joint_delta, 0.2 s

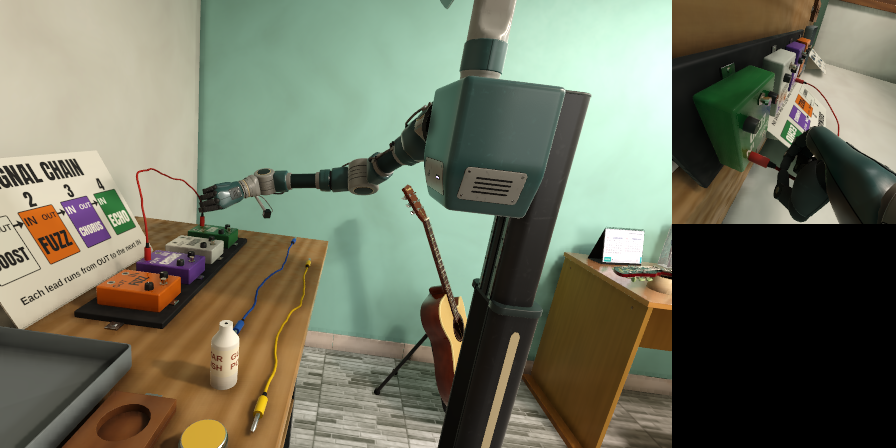R joints 37 51 -35 60 130 -40 -156, 700 -372 108, 91 -6 -40, 7 100 0, 0, tips 18 38 107, 19 52 108, 7 44 71, -9 40 62, -21 39 56. Torso joints 750. Base. Camera 291 716 399, -1 -97 -26, -99 -2 12

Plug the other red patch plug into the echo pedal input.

R494476512463501486467501t502514491i502486491m500500497r500500497l500501499 B500500500
